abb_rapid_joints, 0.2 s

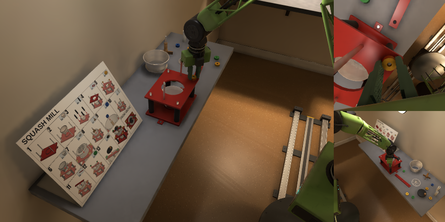R joints -6 27 111 0 41 33, 753 69 117, 1 0 -100, -46 -89 0, 25. Torso joints 549. Base. Camera 247 839 855, 45 -53 -72, -76 -66 1
MoveAbsJ [-5.7,27.1,111.4,0.0,41.2,33.2], vmax, fine, tool0;
g_MoveTo 24.9;
Set_torso [549.0];
Set_base [0.0,0.0,0.0];

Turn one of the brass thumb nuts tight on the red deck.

MoveAbsJ [-5.7,27.1,111.4,-0.1,41.2,53.9], vmax, fine, tool0;
g_MoveTo 0.0;
